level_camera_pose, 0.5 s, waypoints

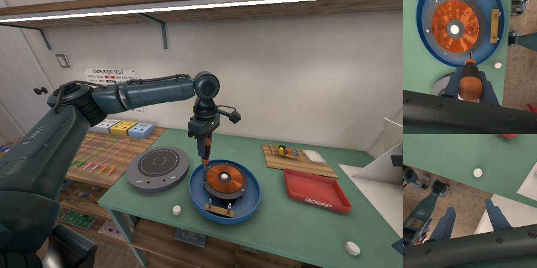R 410 311 116, 1 100 -1, 95 0 32, 56. L 11 277 360, 0 100 1, -53 1 -85, 29. Base. Camera 486, 0 51 86, 100 0 0
R602578279501600499595500532056 L503569340500600501447501415029 B500500500

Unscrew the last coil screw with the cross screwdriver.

L503570339499600500556500417000
